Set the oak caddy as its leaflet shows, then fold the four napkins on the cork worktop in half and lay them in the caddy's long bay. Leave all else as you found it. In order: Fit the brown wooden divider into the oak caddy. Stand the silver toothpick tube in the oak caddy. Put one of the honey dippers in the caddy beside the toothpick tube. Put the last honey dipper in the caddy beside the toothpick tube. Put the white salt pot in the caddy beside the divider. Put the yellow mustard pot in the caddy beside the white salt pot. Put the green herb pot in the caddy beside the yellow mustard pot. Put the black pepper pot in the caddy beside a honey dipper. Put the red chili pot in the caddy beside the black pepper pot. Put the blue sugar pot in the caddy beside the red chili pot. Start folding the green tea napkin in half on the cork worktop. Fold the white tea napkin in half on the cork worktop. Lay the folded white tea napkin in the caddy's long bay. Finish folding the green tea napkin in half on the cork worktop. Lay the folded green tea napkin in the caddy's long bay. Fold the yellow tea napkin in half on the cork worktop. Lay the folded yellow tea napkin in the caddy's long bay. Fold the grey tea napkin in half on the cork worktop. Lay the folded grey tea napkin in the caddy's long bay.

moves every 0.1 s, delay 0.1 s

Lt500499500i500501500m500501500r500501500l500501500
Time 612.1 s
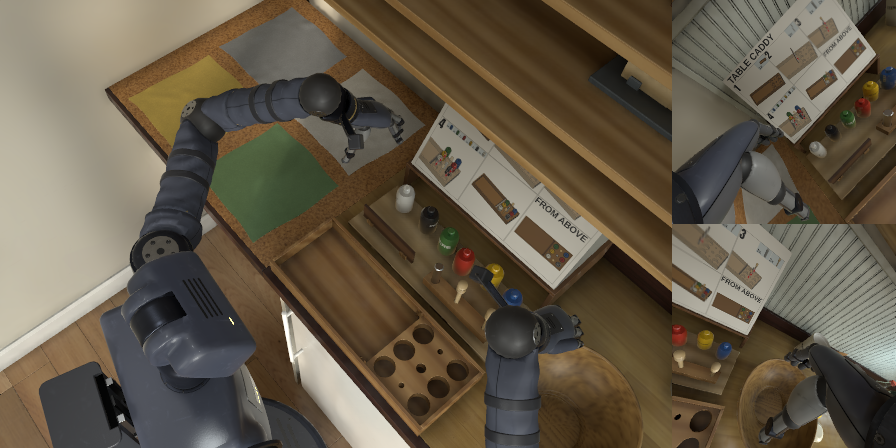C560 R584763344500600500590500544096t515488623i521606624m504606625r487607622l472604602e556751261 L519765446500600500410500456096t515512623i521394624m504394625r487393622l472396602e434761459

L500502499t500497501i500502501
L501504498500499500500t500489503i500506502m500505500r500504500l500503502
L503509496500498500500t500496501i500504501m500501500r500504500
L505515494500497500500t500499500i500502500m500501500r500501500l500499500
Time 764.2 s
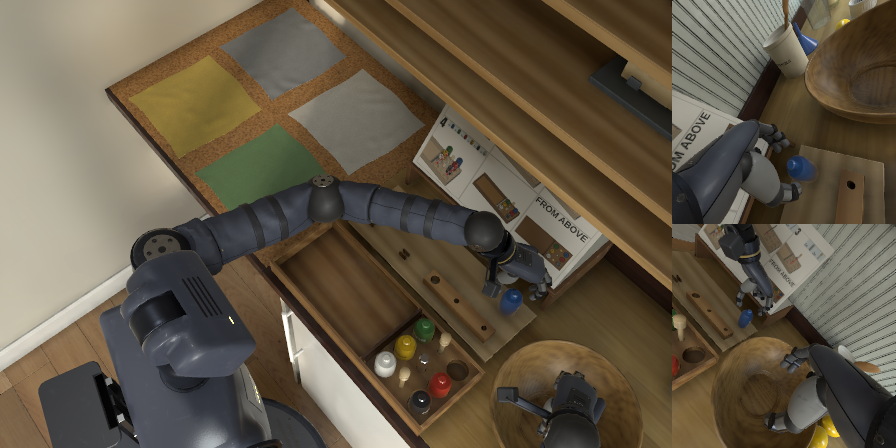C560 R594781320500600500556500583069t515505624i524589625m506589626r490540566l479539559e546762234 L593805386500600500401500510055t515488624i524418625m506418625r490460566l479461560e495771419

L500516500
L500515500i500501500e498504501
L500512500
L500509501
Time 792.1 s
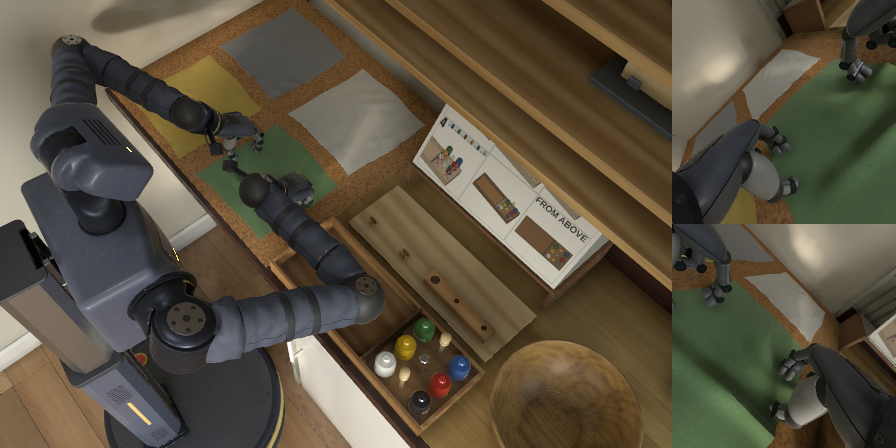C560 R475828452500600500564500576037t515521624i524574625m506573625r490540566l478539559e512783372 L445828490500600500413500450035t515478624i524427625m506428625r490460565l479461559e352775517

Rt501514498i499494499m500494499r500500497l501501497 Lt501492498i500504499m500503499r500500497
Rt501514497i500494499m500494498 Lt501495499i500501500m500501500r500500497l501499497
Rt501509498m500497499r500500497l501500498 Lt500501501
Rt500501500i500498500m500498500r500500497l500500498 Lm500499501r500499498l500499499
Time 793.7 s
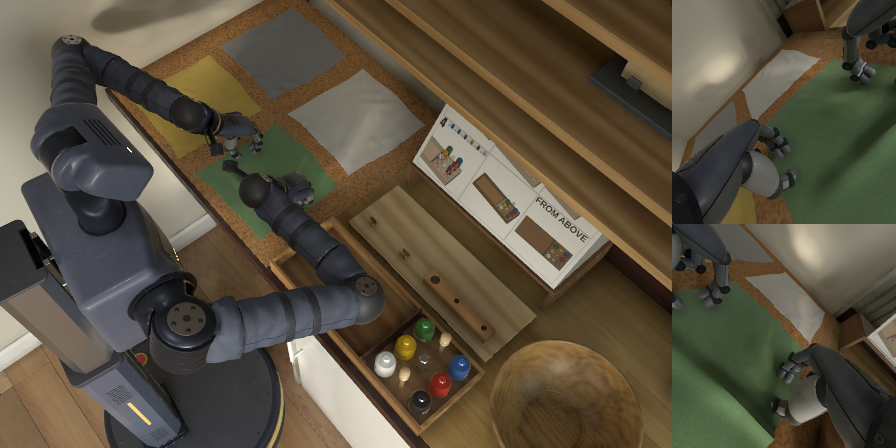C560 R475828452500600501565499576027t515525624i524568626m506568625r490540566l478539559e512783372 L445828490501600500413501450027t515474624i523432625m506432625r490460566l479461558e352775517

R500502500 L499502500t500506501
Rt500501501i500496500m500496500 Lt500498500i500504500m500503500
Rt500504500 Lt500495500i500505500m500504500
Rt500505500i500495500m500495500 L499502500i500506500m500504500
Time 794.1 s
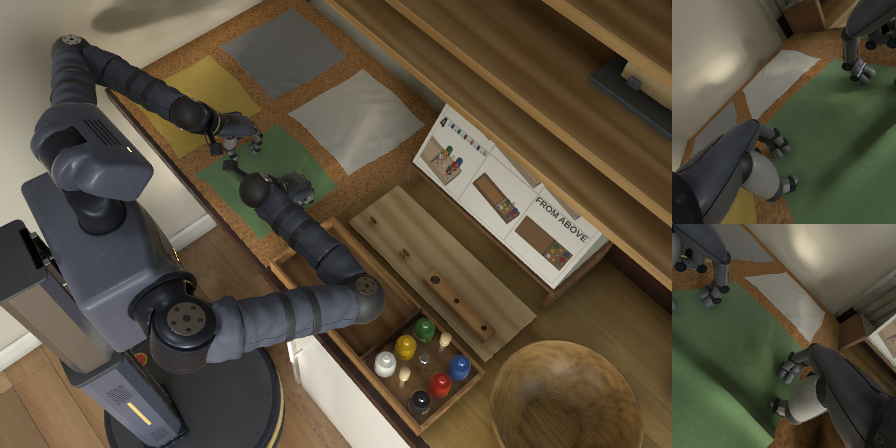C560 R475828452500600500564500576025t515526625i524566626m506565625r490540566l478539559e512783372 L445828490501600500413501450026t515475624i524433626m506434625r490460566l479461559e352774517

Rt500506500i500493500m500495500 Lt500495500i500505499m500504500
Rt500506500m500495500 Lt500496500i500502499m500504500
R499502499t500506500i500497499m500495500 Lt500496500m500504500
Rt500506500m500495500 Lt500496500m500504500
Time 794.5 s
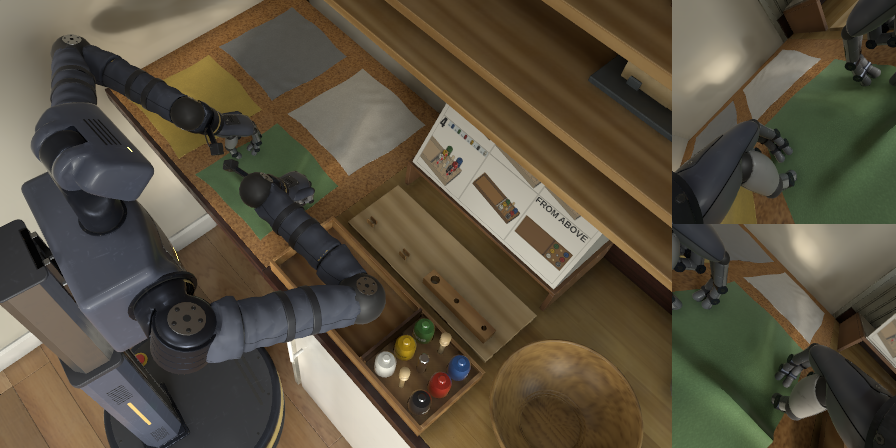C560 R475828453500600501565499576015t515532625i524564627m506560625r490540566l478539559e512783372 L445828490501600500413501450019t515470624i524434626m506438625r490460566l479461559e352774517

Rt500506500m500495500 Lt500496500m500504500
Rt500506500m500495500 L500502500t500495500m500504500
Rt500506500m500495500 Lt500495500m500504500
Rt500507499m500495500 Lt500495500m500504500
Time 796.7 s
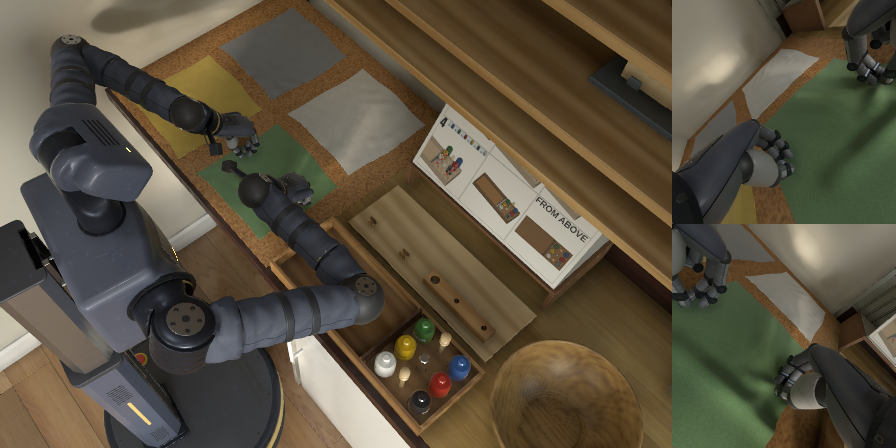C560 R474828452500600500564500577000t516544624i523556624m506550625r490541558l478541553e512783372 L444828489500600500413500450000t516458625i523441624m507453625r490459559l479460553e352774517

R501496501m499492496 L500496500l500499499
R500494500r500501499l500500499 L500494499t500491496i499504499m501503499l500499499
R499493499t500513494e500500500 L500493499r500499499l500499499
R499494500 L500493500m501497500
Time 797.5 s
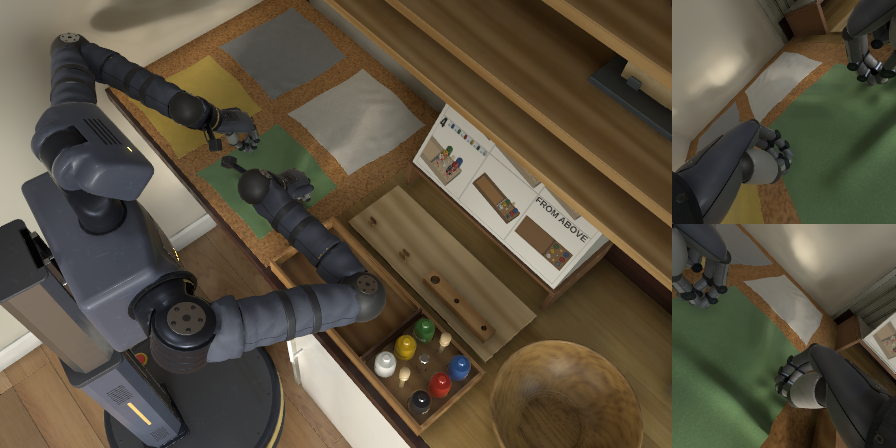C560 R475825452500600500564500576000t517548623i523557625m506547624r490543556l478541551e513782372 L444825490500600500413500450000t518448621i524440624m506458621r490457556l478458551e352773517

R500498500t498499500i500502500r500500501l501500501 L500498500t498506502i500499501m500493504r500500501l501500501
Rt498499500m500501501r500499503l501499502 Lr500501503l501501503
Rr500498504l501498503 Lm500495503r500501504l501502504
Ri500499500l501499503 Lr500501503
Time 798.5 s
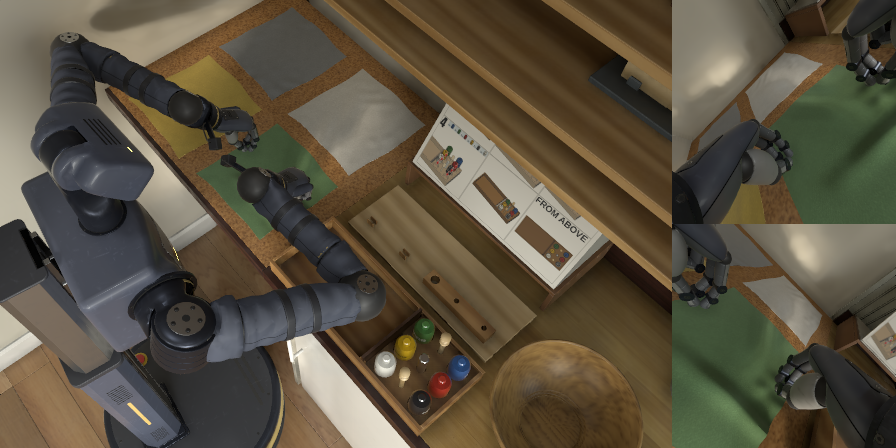C560 R474824452500600500564500577000t517547623i523559625m506549624r490541560l479541554e513782373 L445824490500600500413500450000t518451622i524438626m505455623r490458560l478459554e352773517

Rt498488501i500498501m500510502r500499505 Lt497513502i500504500m501488502r500501505
Rm500508501r500499503 Lr500500504l500500503
Rr500500502l500500502 Lr500500502l500500502
Rt500495501i500503500m500504500 Lt500505500i500497500m500495500r500500501l500500502
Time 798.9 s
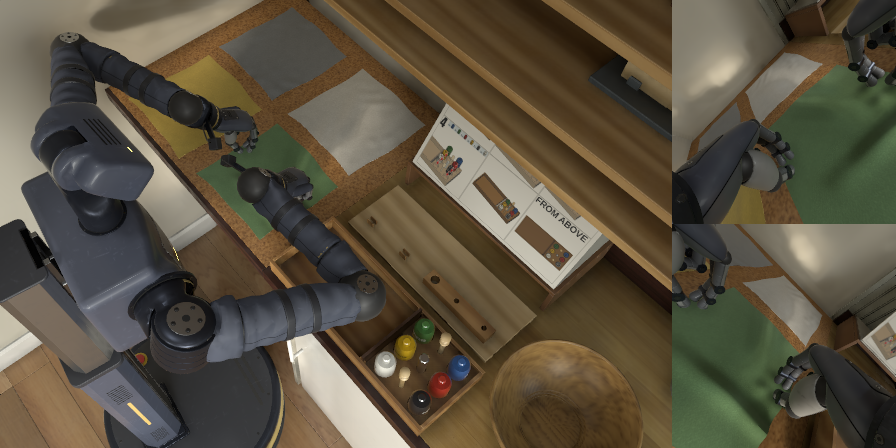C560 R474824452500600500564500577007t515535624i523557626m506558626r490540565l479540558e513782372 L445824490500600500413500450006t515464624i524442626m506443625r490460565l478461558e352773517

Rl500499501 Li500497500
Rt500498500
Rl500499501
Rt500497500i500504500m501503499 Lt500504500i500496500m500497500
R501500500
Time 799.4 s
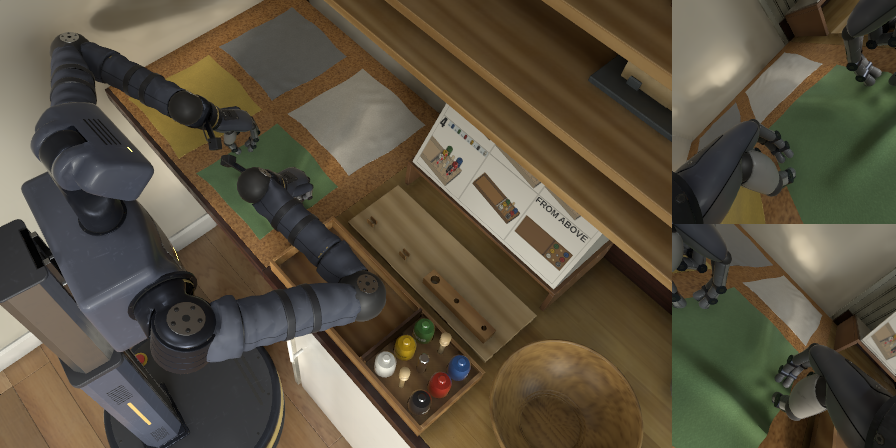C560 R474824452500600500564500577014t515532624i523561626m506561626r490540566l478539559e513782373 L445824490500600500413500450013t515467624i524439626m506439625r490460566l479461560e352773517

hold
Rm500501500
Rt500496500i500503500m500504500 Lt500503500i500497500m500496500
hold
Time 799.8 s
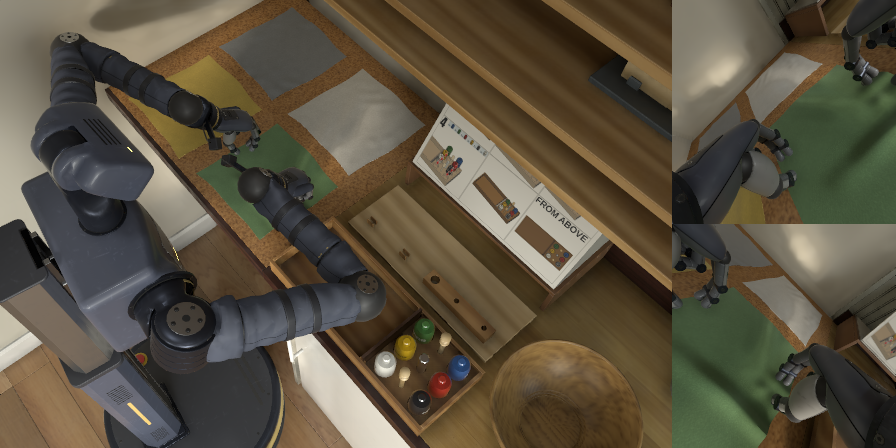C560 R475824452500600500564500577021t515529624i523565626m507565625r490540566l478539559e513782372 L445824490500600500413500450021t515471624i524435626m506435625r490460566l479461560e352773517

hold
Rt500499500
Rt500497500i500504500m500503500 Lt500504500i500496500m500497500
hold
hold
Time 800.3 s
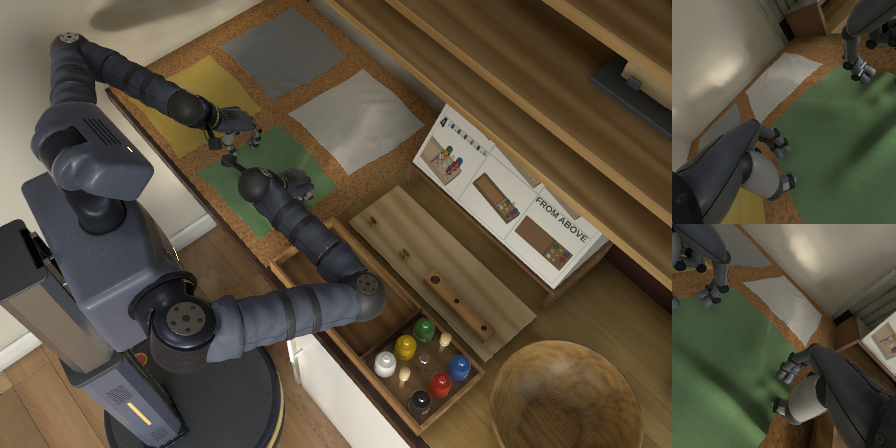C560 R475824452500600500564500577027t515526624i523568626m507568625r490540566l478539559e513782372 L445824490500600500413500450027t515474624i524432626m506432625r490460566l479461560e352773517

hold
Rt500496500i500503500m500504500 Lt500504500i500497500m500496500
hold
R500500501
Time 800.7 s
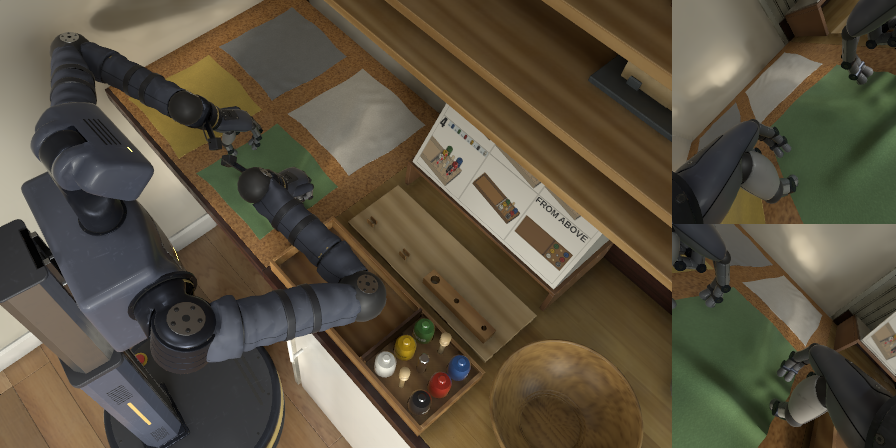C560 R475824452500600500564500577035t515522624i523572626m507572625r490540566l478539559e513782372 L445824490500600500413500450036t515478624i524428626m506428625r490460566l479461560e352773517

hold
R500500500t500496500i500504500m500503500 Lt500504500i500496500m500497500
Lm500497500
L500500500
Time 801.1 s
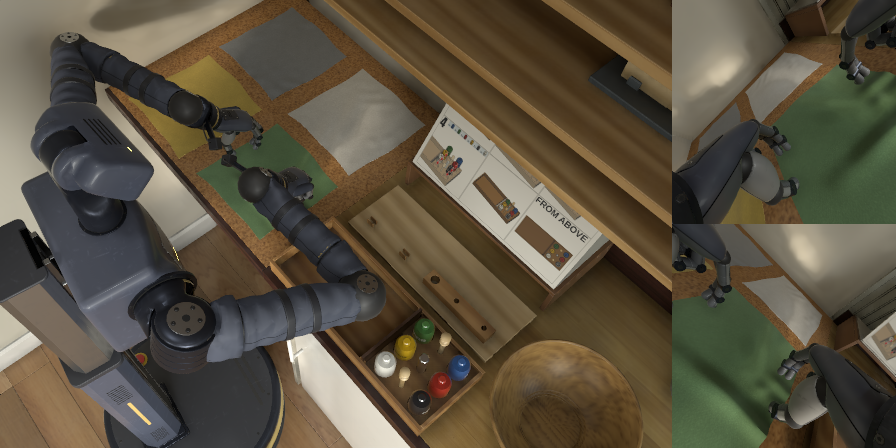C560 R475824452500600500564500577044t515518624i523576626m507576625r490540566l478539559e513782372 L445824490500600500413500450044t514483624i524424626m506424625r490460566l479461560e352773517

hold
Rt500497500i500503500m500503500 Lt501503500i500497500m500496500
hold
hold
hold
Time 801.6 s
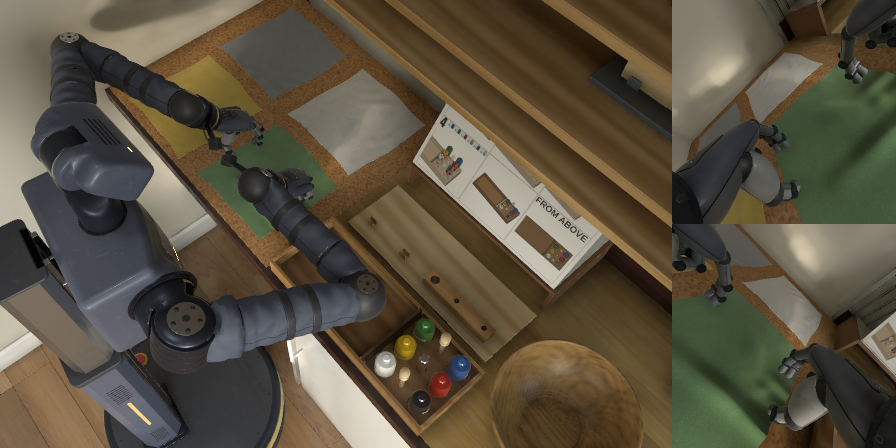C560 R475824452500600500564500577050t514514624i524580626m507579625r490540566l478539559e513782372 L445824490500600500413500450051t515486624i524420626m506420625r490460566l479461560e352773517

R500500500t501496500i500503500m499504500 Lt500504500i500496500m500497500
Ri500504500
Rt500497500
R500500500m500501500
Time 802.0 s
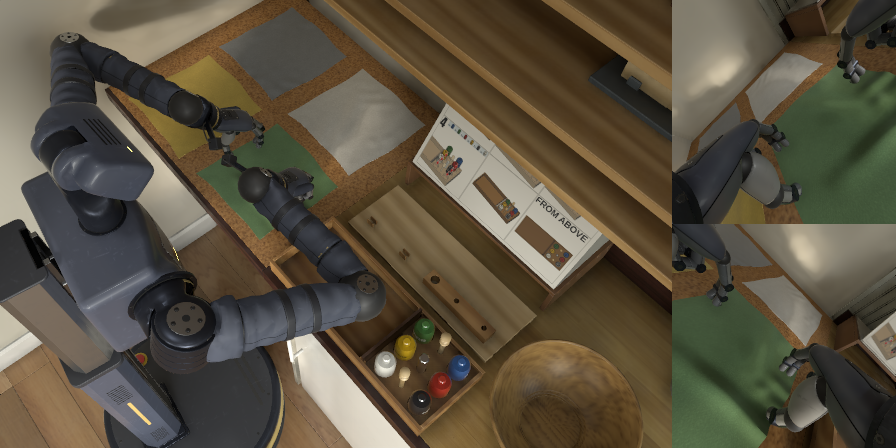C560 R475824452500600500564500577058t515511624i524583626m506583625r490540566l478539559e513782372 L445824490500600500413500450058t515490624i524417626m506417625r490460566l479461560e352773517

Rt500496500i500503500m500504500 Lt500504500i500497500m500496500
Ri500503500
hold
R500500500
Rt500496500i500504500m500503500 Lt500503500i500496500m500497500
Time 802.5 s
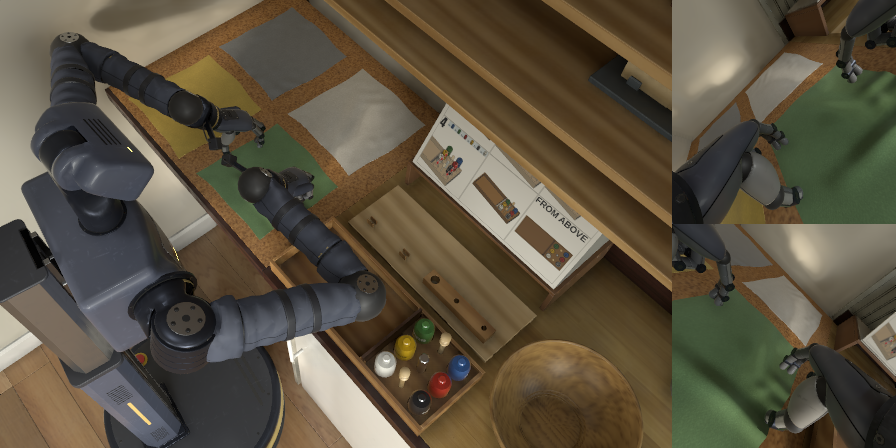C560 R475824452500600500564500577064t515507624i524586626m506587625r490540566l478539559e513782372 L445824490500600500413500450064t515493624i524414626m507413625r490460566l479461560e352773517

Lt500503500
R500500500
hold
Rt500496500i500504500m500504500 Lt500504500i500497500m500496500
hold
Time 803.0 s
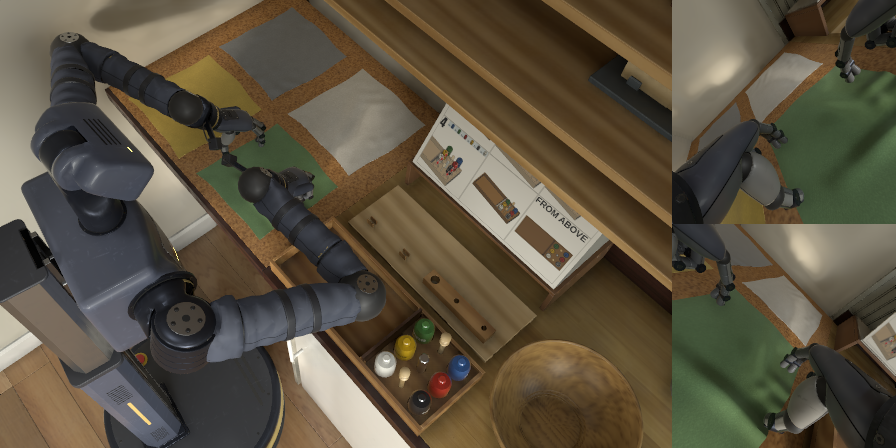C560 R475824452500600500564500577073t515503624i524591626m506590625r490540566l478539559e513782373 L445824490500600500413500450072t515496624i524409626m507410625r490460566l479461560e352773517

L501501500i500497500
hold
Rt500497500i500503499m500504500 L500500500t500504500i500496500m500497500
Rt500497500 Lm500496500
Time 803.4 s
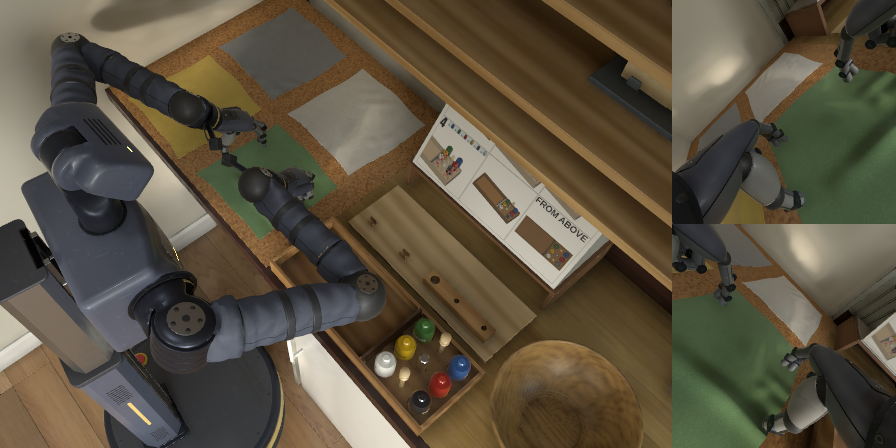C560 R475824453500600500564500577080t515499624i524594626m506594625r490540566l478539559e513782373 L445824490500600500413500450079t515500624i524406626m507406625r490460566l479461560e352773517

R500500500
Ri500501500
Rt500496500i500504500m500503500 Lt500503500i500497500m500497500
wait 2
R500500500
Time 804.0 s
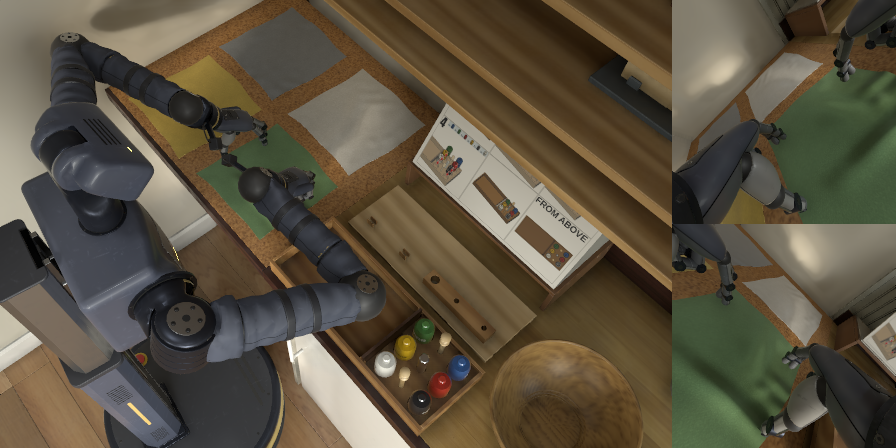C560 R475824453500600500564500577091t515494624i524600625m506599625r490540566l478539559e513782373 L445824490500600500413500450090t515506624i524401626m507401625r490460566l479461560e352773517

Rt500497499i500503500m500504500 Lt500503500i500497500m500496500
hold
Rt500498500
Lt500501500
hold
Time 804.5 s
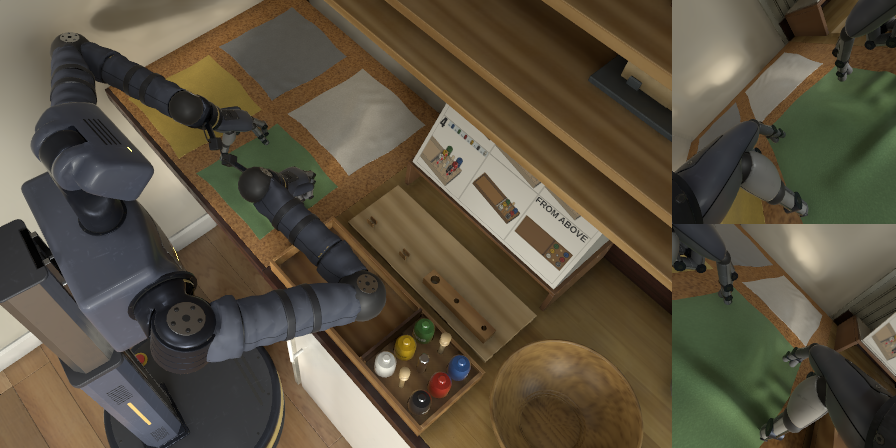C560 R475824453500600500564500577096t515491624i524603625m506603625r490540566l478539559e513782373 L445824490500600500413500450096t515509624i524397625m507397625r490460566l479461560e352773517

hold
Rt500498499i500502499m500503500 Lt500502499i500497499m500497500
hold
Ri500502500m500502500
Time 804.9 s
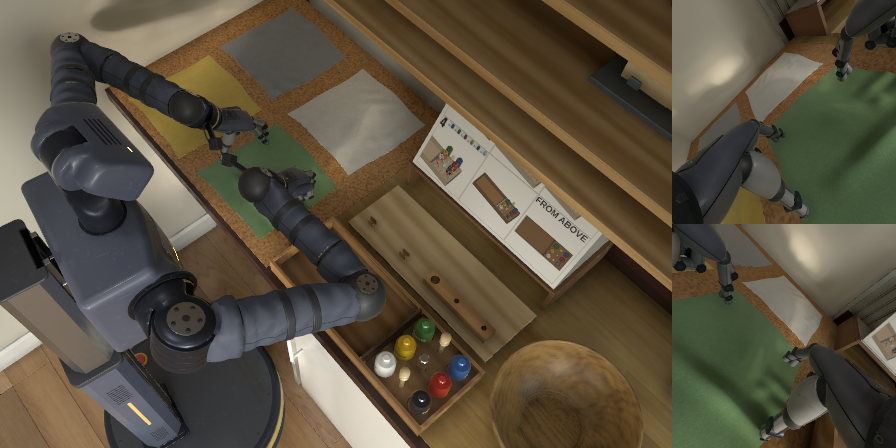C560 R475824453500600500564500577096t515490623i524604624m506605625r490540566l478539559e513782373 L445824490500600500413500450096t515511623i524395625m507395625r490460566l479461560e352773517

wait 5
Rt500499500 Lt501501500
Rm500501500
R501500500
hold
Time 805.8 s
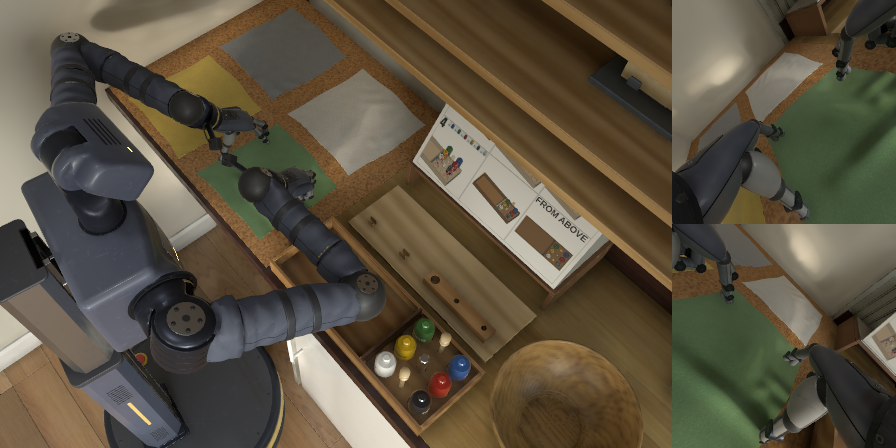C560 R475824453500600500564500577096t515488623i524605624m506606625r490540566l478539559e513782373 L445824490500600500413500450096t515512623i524395624m507394625r490460566l479461560e352773517

R500500500
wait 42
R500501500 L500501500
R500502500 L500502500
R500503500 L500504500
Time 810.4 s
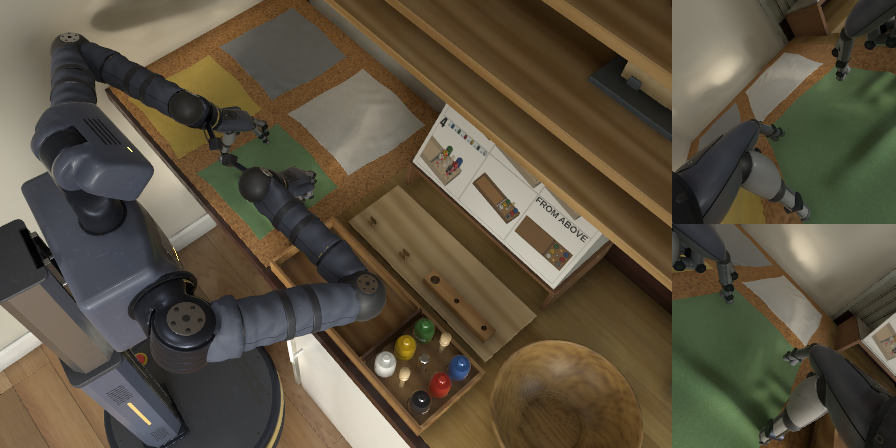C560 R475824453500600500564500577096t515488623i524605624m506606625r490540566l478539559e513782373 L445824490500600500413500450096t516513623i524395624m507394625r490460566l479461560e352773517

R500505500 L500505500
R499506501501500499500 L499506501500500499500
R499506501 L499506501
R499506500 L499506501
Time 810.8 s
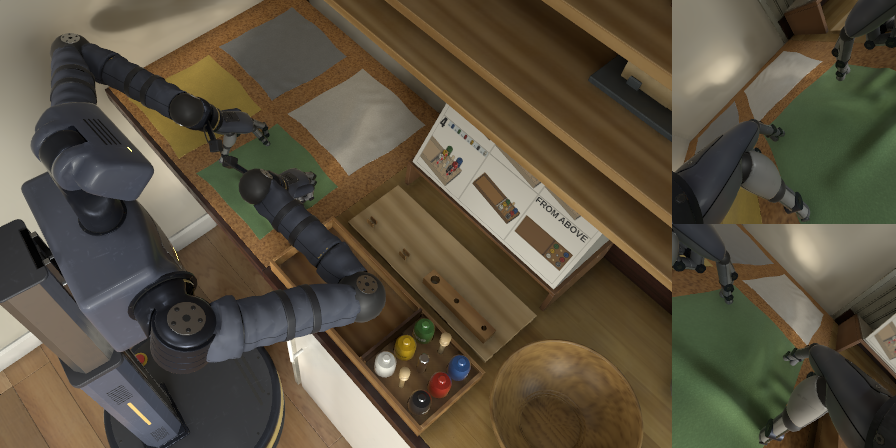C560 R475826453500600500564499576096t515488623i524605624m506606625r490540566l478539559e512783372 L445826490501600500413501450096t516513623i524395624m507394625r490460566l479461560e351774517

R500505500 L500505500
R500504500 L500504500
R500503500 L501503499
R500502500 L500502500
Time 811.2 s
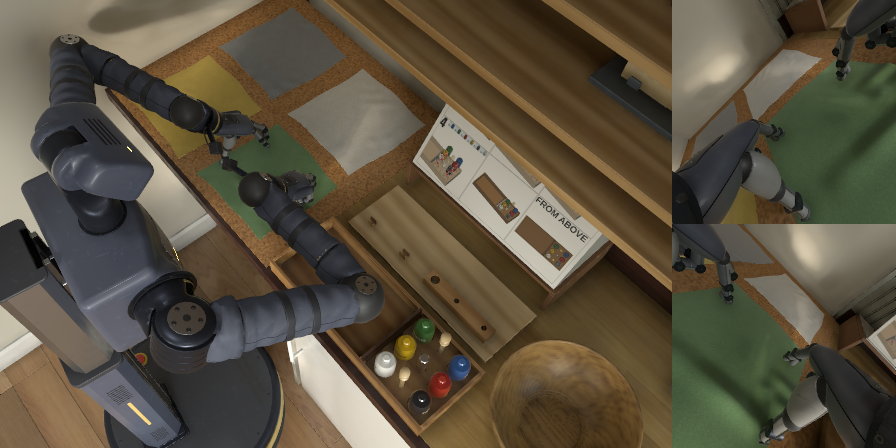C560 R475829453501600501564499577096t515488623i524605624m506606625r490540566l478539559e512784372 L444829490501600500413501450096t516513623i524395624m507394625r490460566l479461560e351774517

hold
R500501500 L500501500500500500500m500499500
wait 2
Rt501500500 L500501500
Lt499499500m499499501
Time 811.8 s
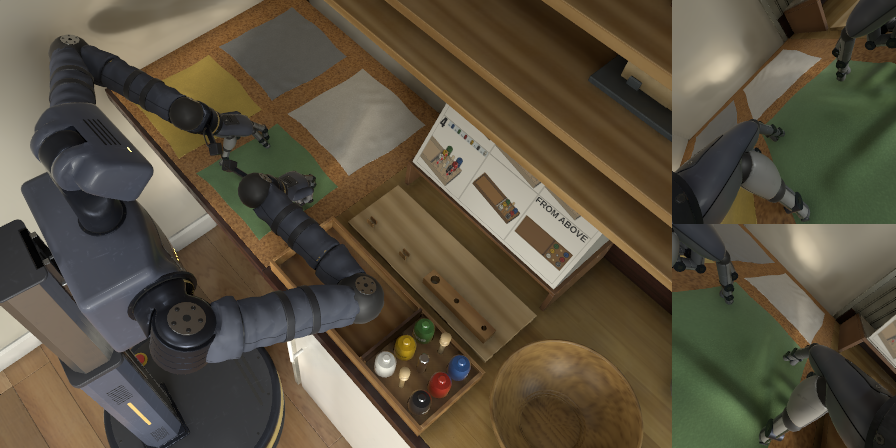C560 R475829453501600501564498577096t515488623i524605624m506607625r490540566l478539559e512784372 L444829490502600500413502450096t515513623i524395624m507394625r490460566l479461560e351774517

Lm499498501
hold
Rm500499500
hold
Lt501501500m500498499
Rm500499501
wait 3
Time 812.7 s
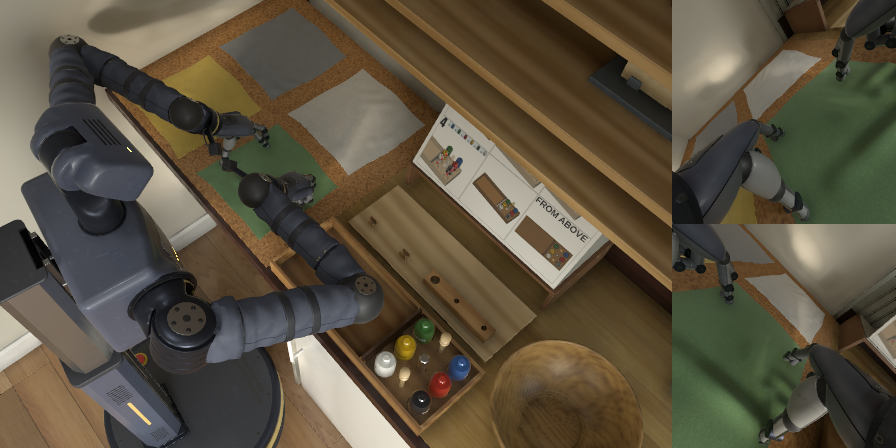C560 R475829453501600501564498577096t515488623i524605624m506607626r490540566l478539559e512784372 L444829490502600500413502450096t515512623i524395624m506394625r490460566l479461560e351774517

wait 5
Rm501499500
Rt500502501i500499501m501497500 Lt500498500i500501500m500501500
hold
Rt500503501i500498501m500495500 Lt500496501i500502500
Rt500504501m500494500 Lt500492503i499504502m500504501r500500499l500500499
Rt500502501m500497500 Lr500500497l500500498
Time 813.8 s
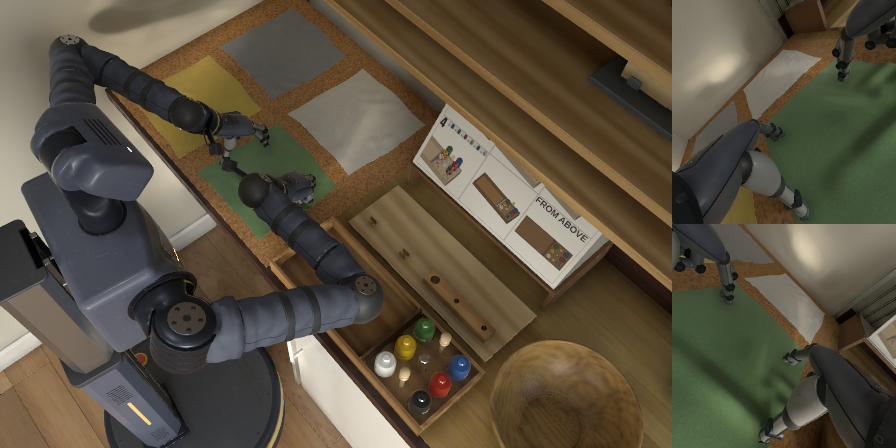C560 R475829453501600501564499576096t515488623i524603625m507605625r490540566l478539559e512784372 L444829490502600500413502450096t515511623i524397625m506394625r490460566l479461560e351774517

Rt500509502i500495501m500495500r500500499l501500499 Lt500494502i500502501m500503501l501500497
Rt500507502r500500497l501500497 Lt500496501m500502500l501499498
Rm500497501 Lt500497501r500499499
Rt500504502 Li500499500m500501500
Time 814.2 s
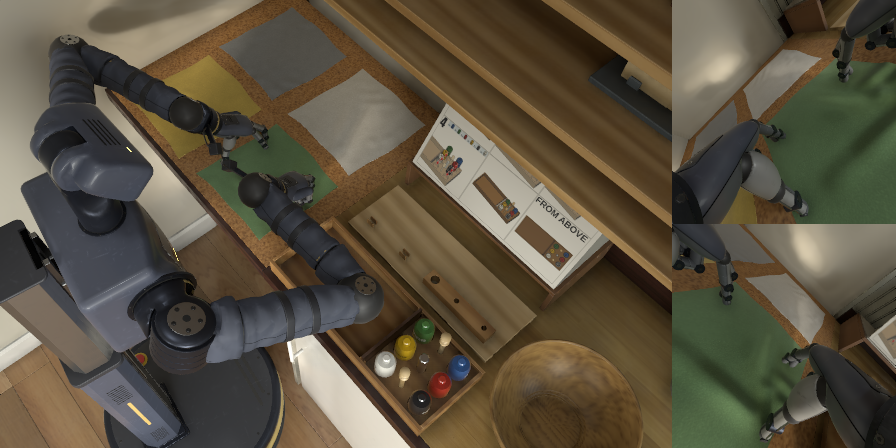C560 R474829453501600501564499577094t515491624i524599626m507601625r490540565l479539558e512784372 L444829490501600500413501450096t515509624i524399626m506395625r490460563l479461557e351774517

Lt500493502i500502501m500503501
Rt500501500i500502499r500500503l500500503 Lt500492502m500504501r500499498l500500498
Rt500503501i500501500m500499500 Lt500492502r500500497
Rt500508502i500498500m500496500r500501500l500501500 Ll500500498
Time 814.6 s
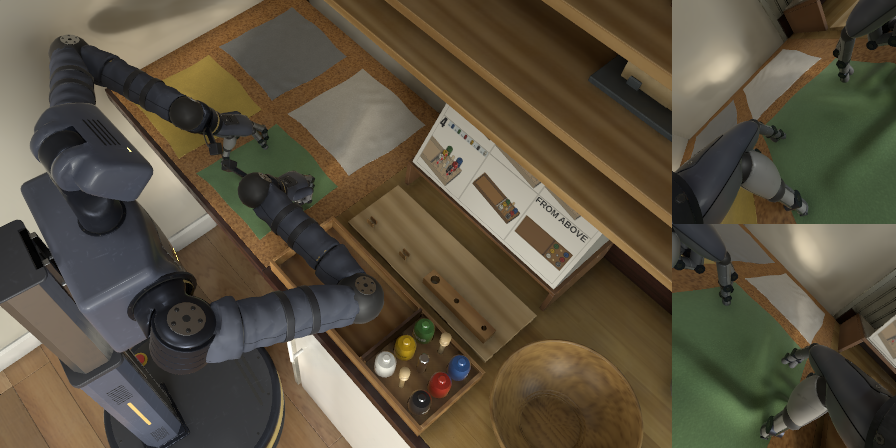C560 R475829453501600501564499577092t515492624i524599626m507600626r490540564l479539558e512784372 L444829490501600500413501450094t515507625i524401626m506396626r490459562l479460556e351774517

Rr500500497l500500497 Lr499500497l500499498
hold
Rr500500497l500500498 Ll500499498
Rt500507501r500500497l501501498 Lr500499499
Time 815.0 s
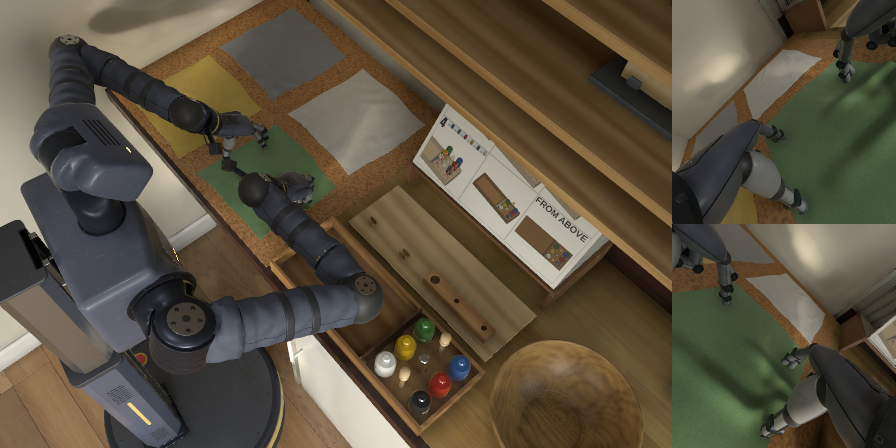C560 R474829453501600501564499577089t515494625i524596626m507598625r491540562l479539556e512784372 L444829490501600500413501450092t515506625i524401626m506396626r490459558l478459553e351774517

Rl501501498
Rt501507501i500499500m500497500r500500497l500501498
Rt501507501r499501498l500500498
Ri500499500l500501498
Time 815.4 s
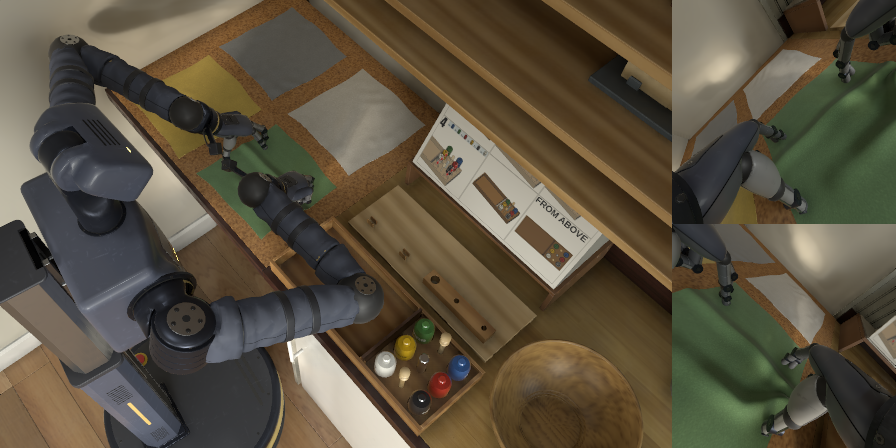C560 R474829453501600501564499577086t515496625i524596626m507598625r491540559l479541554e512784372 L444829490501600500413501450092t515506625i524401626m506396626r490458558l478459552e351774517

Ri500499500m500497500r500501499
Rr500501499
Rt500506501i500499500r500501499
Rm499497500
Rt501507501
hold
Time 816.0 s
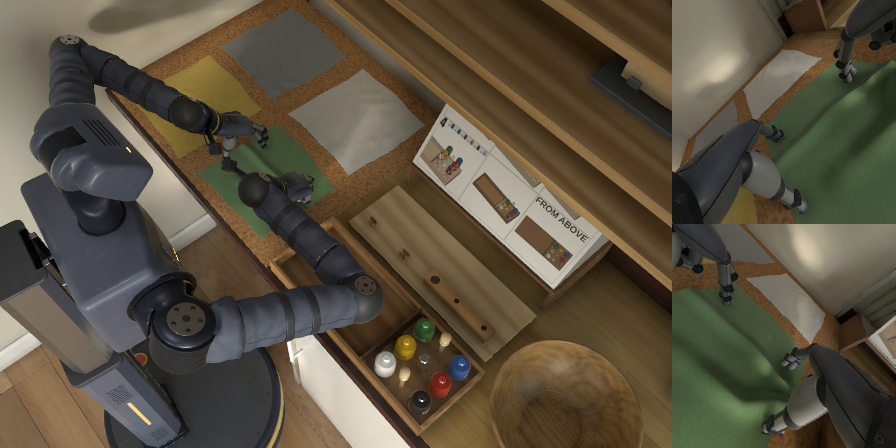C560 R474829453501600501564499577082t515497625i524594626m506595625r490542557l479541552e512784372 L444828490501600500413501450092t515506625i524401626m506396626r490458558l478459552e351774517

Rt501512501i500497500m500496500 Lt501489502i500503500m500506500
R502502501t501514501i500495500m500495500r500501499 Lt501486502i499504501m500507500r500499499
Rt501514501m500495500l500500499 Ll500500499
Rt501514500i500496500m500495500 Lt501487501i500504500m500505500r500499498
Rt501514500i500496500m500496500 Ll500499499
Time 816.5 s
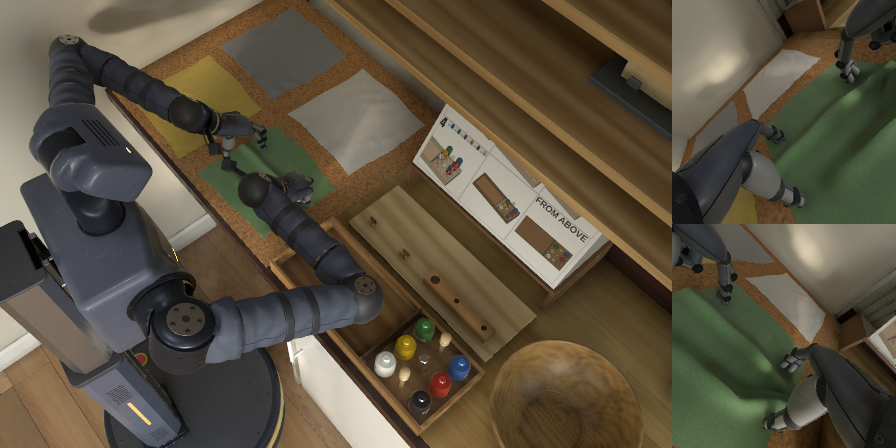C560 R474828453500600500564499577072t515502625i524589626m506589625r490543557l478541552e512784372 L444828490501600500413501450081t514499626i523404627m506403626r490457557l478459552e351774517

Rm500497500 Lt501490500i500504499m500503500
Rt501513500i500496500m500496500 Lt501489500i500503500m500503500
Rt501513499i500496500m500496500r500500499 Lt501489500i500503500m500504500
Rt501513499m500496500 Lt501488500i500503500m500504500
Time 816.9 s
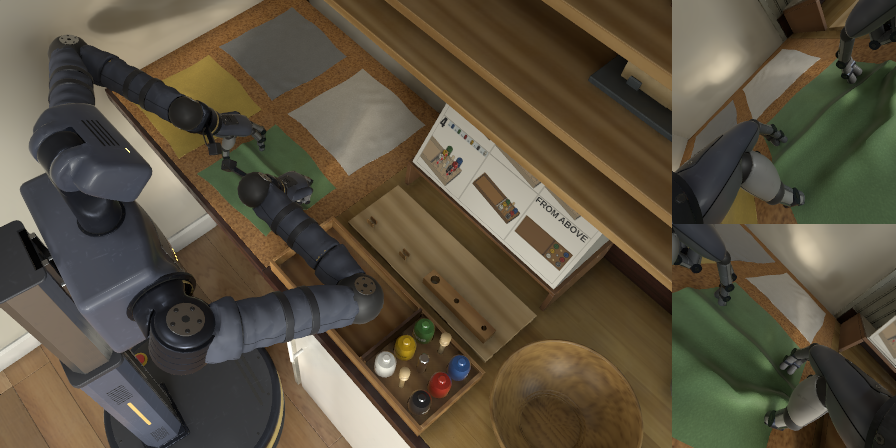C560 R474828453500600500564500577064t515506625i524585626m506585625r490543557l478541551e512784372 L444828490501600500413501450076t514497626i523408627m506405625r490457556l478458551e351774517

Rt501513498i500496499m500496499 Li500503500m500504500
Rt501511499i500495499m500495499 Lt501488500i500503500m500504500
Rt500508499i500497499m500497499r499500501l500500501 Lt501488500i500503500m500504500
Rt500501500i500501500m500501501r500498503l501499503
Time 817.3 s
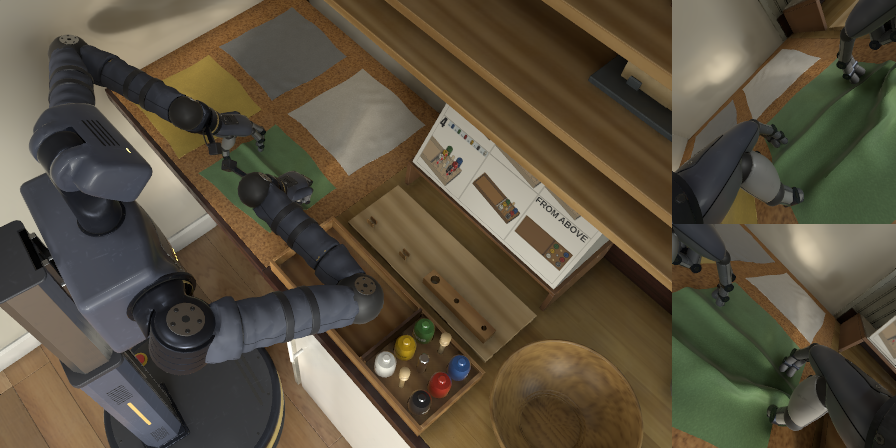C560 R474828453500600500564499577050t515515624i523580625m506580624r490543556l478541551e512784372 L444828490501600500413501450069t514495625i523411627m506409625r490457556l478458551e351774517

Rt500496500i500505500m500505501r500498506l501498507 Lt501488499i500503499m500503499
R502502501t500494500i500505500m500506501r500498508l500499504 Lt501488499i500503499
Rt500494500l500499502 Lt501487499i500504500m500504500
Rt500494500r500500504l500500502 Lt501485499i500505500m500505500
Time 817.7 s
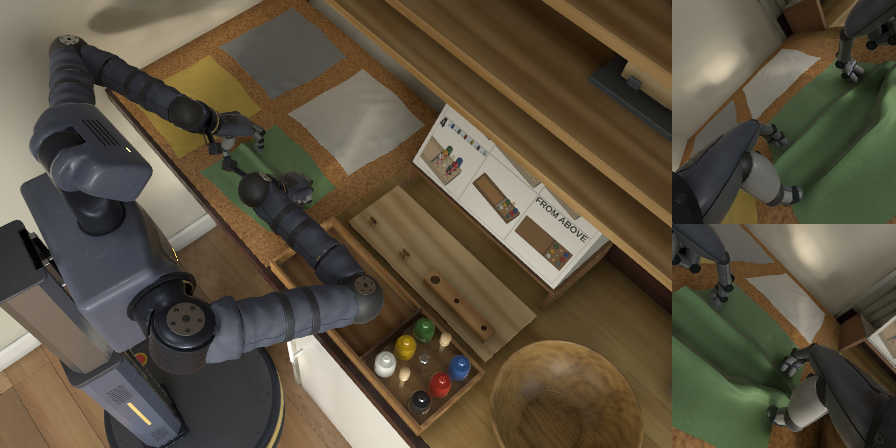C560 R475828453501600501564499577055t515513624i523583625m506583625r490540562l479540557e512784372 L444828490501600500413500450063t514492625i523415626m506413625r490457556l478458551e351774517

Lt501485499i500506500m500506500
Ri500499500m500499500 Lt501486498i500507499m500506499
Rt499495500l500500501 Lt501488499i500506499
Lt501492499m500503500
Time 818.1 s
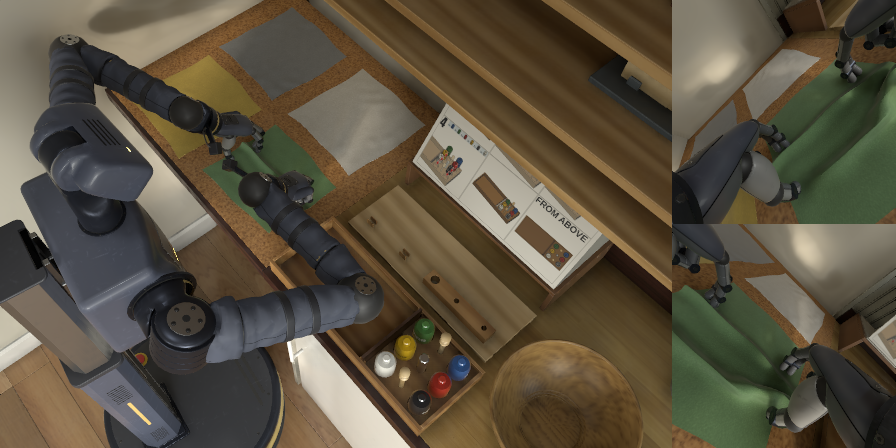C560 R475828453501600501564499576057t515512624i523584625m506584625r490540566l478540558e512784372 L444828490501600500413501450048t515484624i523421625m506420624r490457556l478458551e351774517

Rt499497500i500499500l501500501 Lt501494500r500500501
Rt500502500i500498500m500499500 Lt501496500r500501502l501501501
Rt500508500i500496500m500496499r500500498l501500499 Lt501500500i500498500m500499500l500501501
Rt500512499i500494500m500494499r500500497l500500497 Lt500503500i500495501m500497501r500503506l501503505
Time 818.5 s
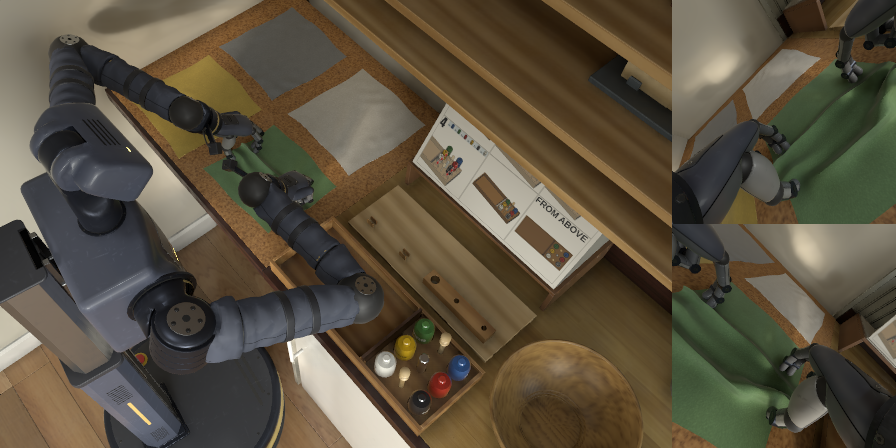C560 R475828453501600501564499577054t515513624i523581625m506583625r490540566l479539559e512784372 L444828490501600500413501450046t515483624i523424625m506422624r490458557l478459552e351774517

Lt500504500r500502507l500502505
Rt500498500i500502500m500501500r500500502l500500502 Lt500505500i500497500r500501506
Rt500494501m500503501r500500502l500500502 Lm500499500r500500504l500500502
Rt499493501r500500502 Lt501505500l501500502
